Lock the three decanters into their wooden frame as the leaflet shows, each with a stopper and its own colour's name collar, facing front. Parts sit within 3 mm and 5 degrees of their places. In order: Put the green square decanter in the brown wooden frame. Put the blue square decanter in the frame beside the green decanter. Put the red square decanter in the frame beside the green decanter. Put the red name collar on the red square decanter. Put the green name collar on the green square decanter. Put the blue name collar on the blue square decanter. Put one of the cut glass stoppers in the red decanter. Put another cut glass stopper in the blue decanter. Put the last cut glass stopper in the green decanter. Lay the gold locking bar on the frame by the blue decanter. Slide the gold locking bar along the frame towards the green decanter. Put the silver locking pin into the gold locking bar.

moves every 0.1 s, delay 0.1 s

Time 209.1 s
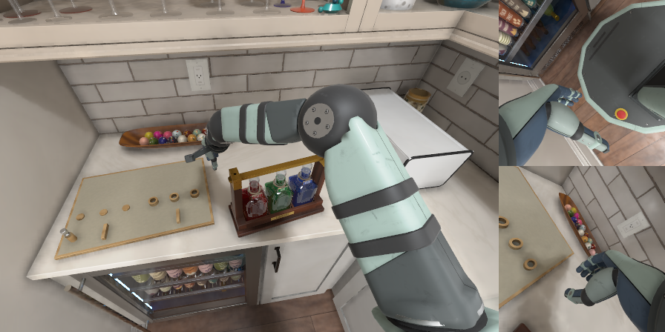C545 R467623376501600500456501590034t513516605i517562606m504563605r490563603e524543310 L456770212516580442521440423080t513510603i518411604m503411605r489410602e447648232 E485545

R483527507
R490518504501499501500
R495511502
hold
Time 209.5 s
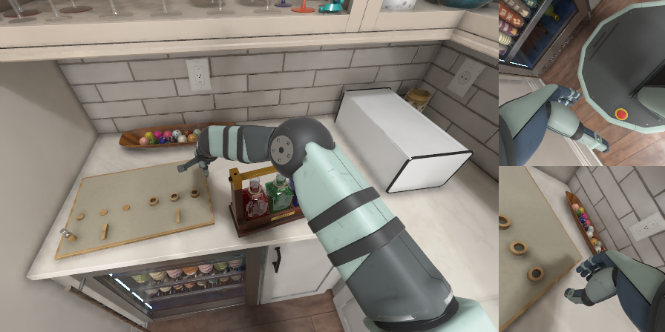C545 R461632379500600500455500589034t513516605i517562606m504563605r490563603e518553311 L456770212516580442521440423080t513510603i518411604m503411605r489410602e447648232 E485545

hold
R501499499
hold
B500501501
B500507509
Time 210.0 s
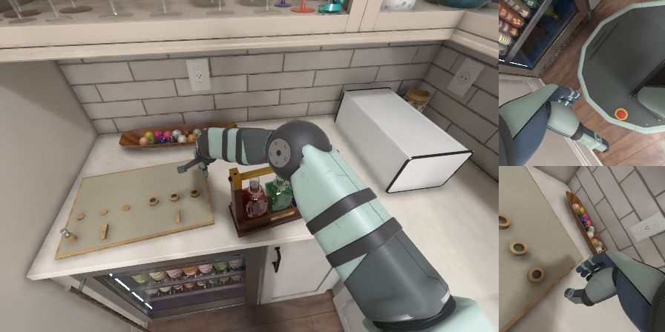C545 R461632379500600500455500589034t513516605i517562606m504563605r490563603e518553311 L456770212516580442521440423080t513510603i518411604m503411605r489410602e446648232 E485545

B499517523
B497529540
B496540554
B495547564
